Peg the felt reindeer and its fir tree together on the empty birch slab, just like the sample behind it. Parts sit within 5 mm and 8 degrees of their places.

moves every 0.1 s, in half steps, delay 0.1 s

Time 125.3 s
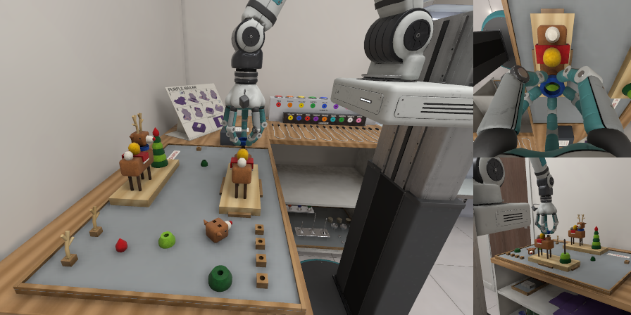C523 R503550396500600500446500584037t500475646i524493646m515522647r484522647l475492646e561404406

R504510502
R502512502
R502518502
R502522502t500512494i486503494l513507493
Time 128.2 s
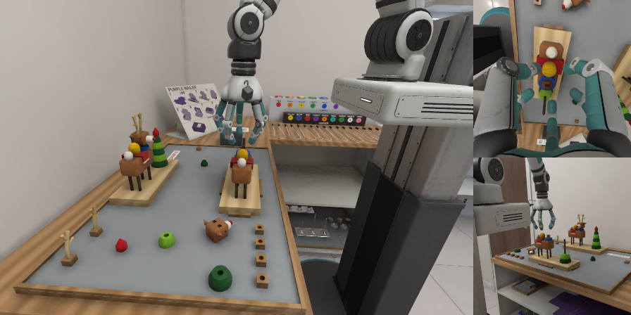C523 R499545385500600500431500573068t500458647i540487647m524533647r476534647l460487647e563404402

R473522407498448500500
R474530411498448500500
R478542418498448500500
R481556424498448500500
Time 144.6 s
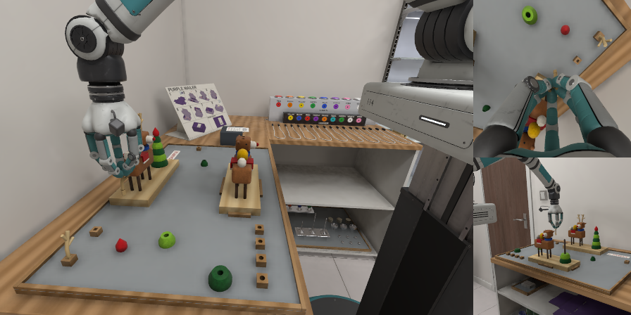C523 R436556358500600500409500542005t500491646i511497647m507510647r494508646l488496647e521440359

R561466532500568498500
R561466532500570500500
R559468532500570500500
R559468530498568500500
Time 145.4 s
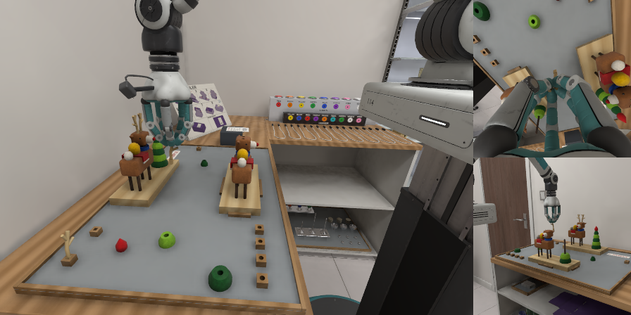C523 R461542371500600499490501600005t500491646i511497647m507510647r494508646l488496647e539417365

R559468532500568500500
R559468532498570500500
R559468530498570500500
R559466532500568500500
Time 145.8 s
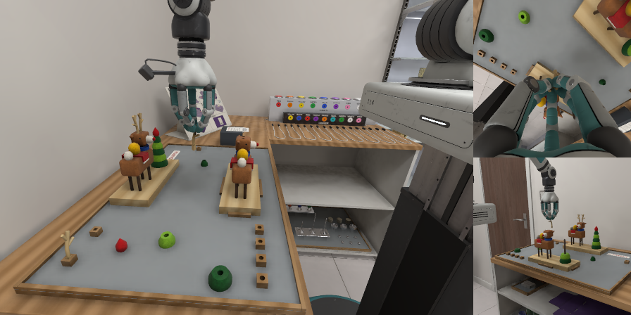C523 R475535378499600498547502588005t500491647i511496647m507510647r494508646l488496647e554407367

R561468532500568500500
R561470530500568500500
R561472530500570500500
R561474532500568500500
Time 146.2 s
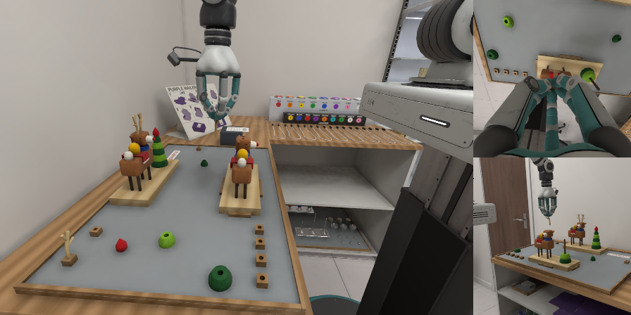C523 R488528385497600499584503554005t500491647i511496647m507510647r494508646l488496647e566401368

R567478535498560498500
R567488535498548498500
R552508527500528500500
R529524515502512500500
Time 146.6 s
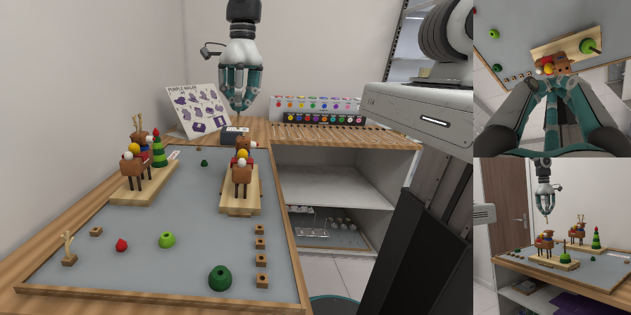C523 R500526391497600499597503523005t500491647i511496647m507510647r494508646l488496647e575398368

R512520505
hold
hold
hold
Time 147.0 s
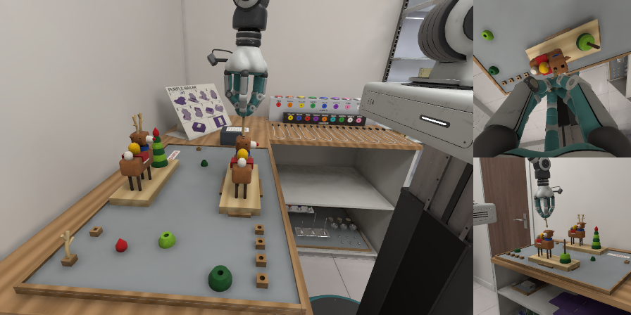C523 R502529392497600499598503520005t500491647i511496647m507510647r494508646l488496647e575398368

hold
R504510502498498498500
R506522503496498498500m494487492r507491494l513505492
R504524502
R502518500
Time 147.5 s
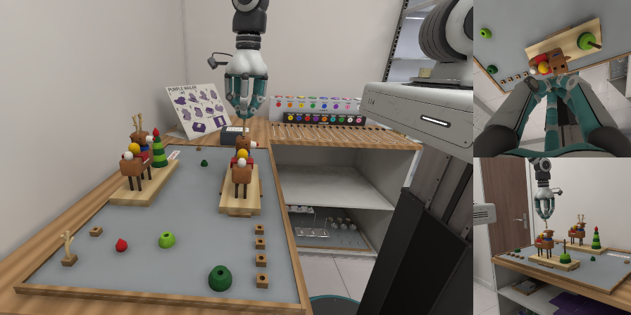C523 R502531392499600498598502521005t500491647i511496647m507510647r494508646l488496647e573399369

R502516500500498498500
R502518498
R500512500
hold
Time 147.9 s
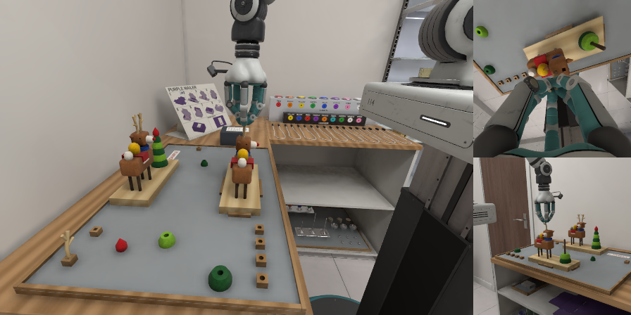C523 R502536392500600498598501522005t500491647i511496647m507510647r494508646l488497647e569400370

hold
R504500500
Rt500506497i490504494m495490494r505493495l510503494
Rt500502499i496501498m498497498r502498498l503501498
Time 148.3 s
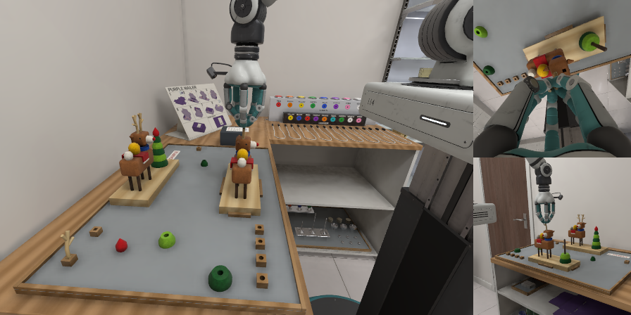C523 R502536392500600498598501522005t500491647i511496647m507510647r494508646l488497647e569400370

Rt500499500i501500500m500501500r500501500l499500500
hold
Rm501500500r500501500
Rt500499500i501500500m501500500r499501500l499500500
Rt500497499i502499499m502502499r498502499l497499499
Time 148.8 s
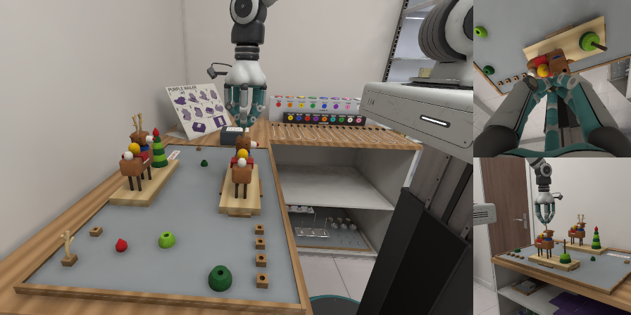C523 R502537392500600498598501522009t500489647i513496647m509512647r493510647l486496647e569400370

Rt500492499i505498499m504505499r495506499l494498499
Rr496505500
Rt500495500m502503500l497499500
R502494500t500498501
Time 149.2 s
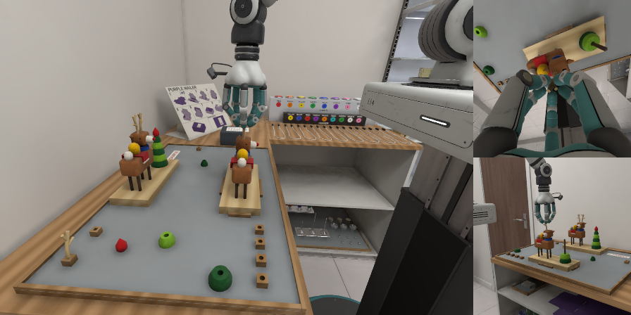C523 R502537392500600498598501522022t500482646i518494646m512516646r489515646l481494646e569400370

R502476500t500496500i503499500m501502500r498503500l498499500
R498458498t500497500
R476458482500498500500r498502500
R447474461500494500500
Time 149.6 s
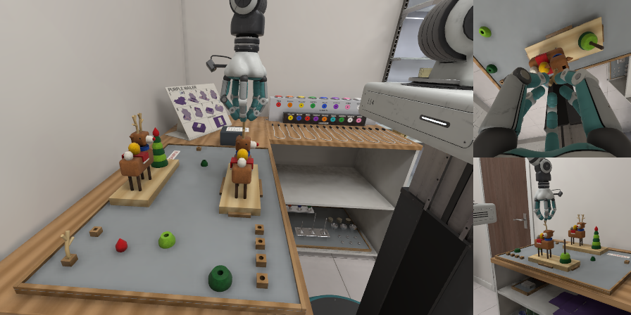C523 R501531392499600498598501522027t500479646i520494646m513517646r488517646l480494646e572399369

R429498447500486500500
R419518440500482500500
R416530438500480500500
R418534438500480502500
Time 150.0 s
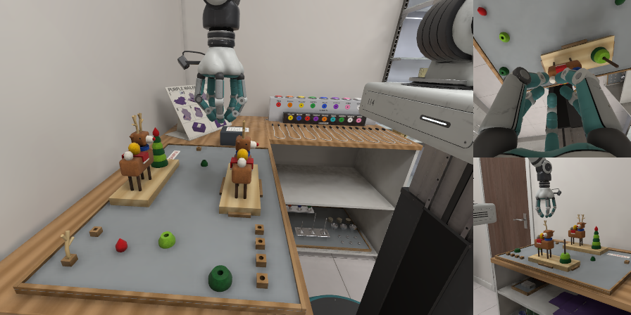C523 R485532380500600498595500532028t500478646i521493646m513518646r487518646l479494646e564402367

R419534440500480502500
R421534440500480502500
R419536440500478502500
R419536440500478502500
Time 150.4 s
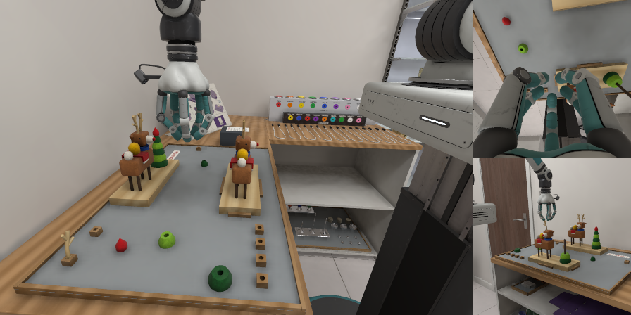C523 R465540364500600499588500548028t500478646i521493646m513518646r487518646l479494646e544413362

R419536442500480502500
R419534442500480502500
R421534440500480502500
R421534440500480502500
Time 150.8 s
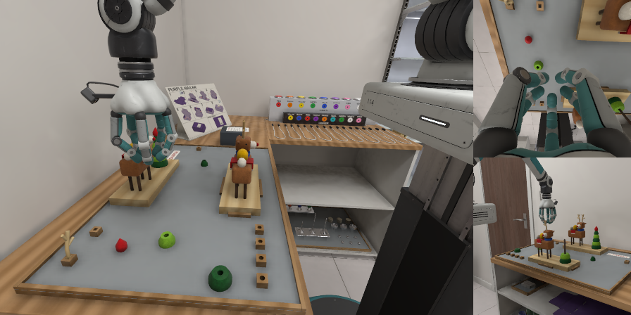C523 R447548351501600500579500561028t500478646i521493646m513518646r487518646l479494646e530426356

R419536440500480502500
R419538442500480502500
R421542442500480502500
R425544445500480502500
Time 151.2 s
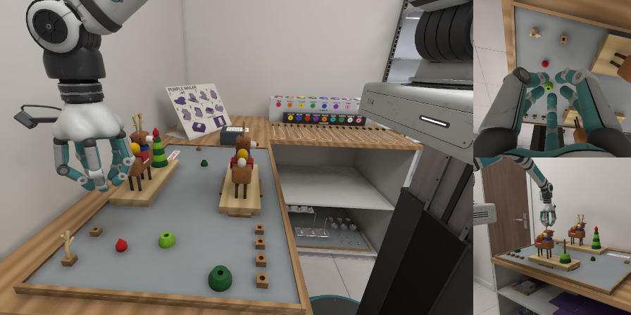C523 R429557338501600500569500572028t500478646i521493646m513518646r487518646l479494646e519446349

R434548452500484502500
R447552463500490502500
R470550479
R489542491498498502500
